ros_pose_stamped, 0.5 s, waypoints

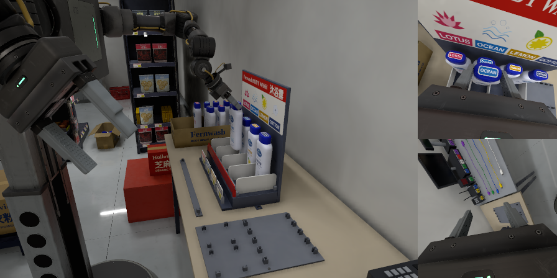R 312 -563 475, 63 -14 -77, -75 16 -64, 70. L 616 200 313, 68 9 -73, 14 -99 0, 57. Base. Camera 417 -879 607, 7 92 -38, 100 -8 -1
right_pose: {position: {x: 0.3124, y: -0.5626, z: 0.4746}, orientation: {x: -0.589, y: 0.732, z: -0.266, w: 0.213}}
right_gripper: {position: 0.0702}
left_pose: {position: {x: 0.6156, y: 0.1996, z: 0.3132}, orientation: {x: -0.928, y: -0.065, z: -0.367, w: 0.024}}
left_gripper: {position: 0.0571}
base: {forward: 0.0000, left: 0.0000, turn_left: 0.000}

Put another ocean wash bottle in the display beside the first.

right_pose: {position: {x: 0.3121, y: -0.5628, z: 0.4746}, orientation: {x: -0.589, y: 0.732, z: -0.266, w: 0.214}}
left_pose: {position: {x: 0.6151, y: 0.2002, z: 0.2643}, orientation: {x: -0.927, y: -0.064, z: -0.369, w: 0.027}}
left_gripper: {position: 0.0476}
base: {forward: 0.0001, left: 0.0000, turn_left: 0.000}
